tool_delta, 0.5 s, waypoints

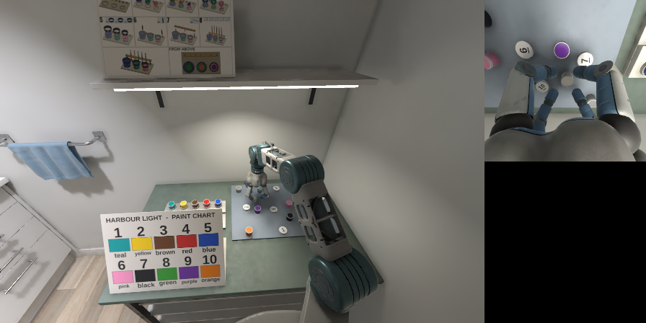R 70 675 635, 0 100 0, -76 0 65, 47, tips 0 -33 158, 33 0 157, 0 33 158, -33 0 158. Base. Camera 1566, 0 59 81, 100 0 0

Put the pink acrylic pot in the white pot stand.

R393359520500500500501i501500501m500500500r500500500 B500500500
